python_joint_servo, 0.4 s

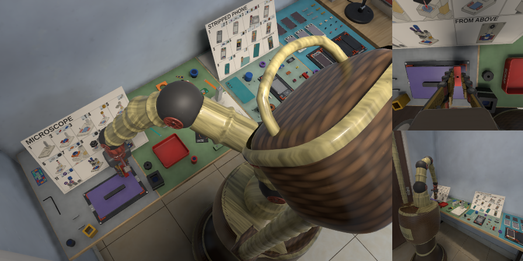R joints -26 25 33 90 5 30 31, 537 263 880, 0 5 -100, -17 -98 -5, 17. Torso joints 277. Base. Camera 42 404 2092, 29 -35 -89, -73 -68 3
arm.servo_j([-0.454, 0.442, 0.581, 1.567, 0.095, 0.528, 0.547])
arm.gripper.move(0.017)
torso.move(0.277)
base.move(0.000, 0.000, 0.000)

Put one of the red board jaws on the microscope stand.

arm.servo_j([-0.276, 0.306, 0.659, 1.732, 0.157, 0.434, 0.311])
arm.gripper.move(0.000)
